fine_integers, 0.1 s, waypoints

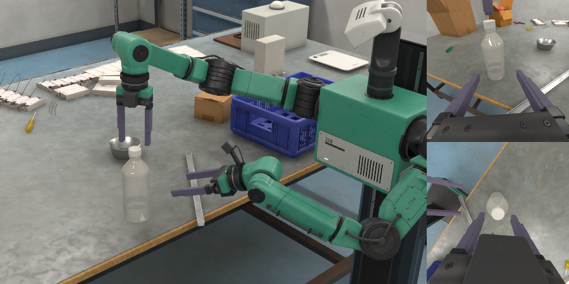R 511 -387 230, 5 0 -100, 57 -82 2, 56. L 443 -278 121, 42 -84 -34, -90 -45 0, 80. Camera 1321 801 930, -60 -66 -44, -75 67 1
51073,-38745,22950,29875,9347,765,5600,44302,-27773,12127,18461,-11418,12927,8000

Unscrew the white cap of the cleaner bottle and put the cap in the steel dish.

51100,-38882,20444,30009,9205,154,5600,44284,-27788,12090,18467,-11423,12914,8000
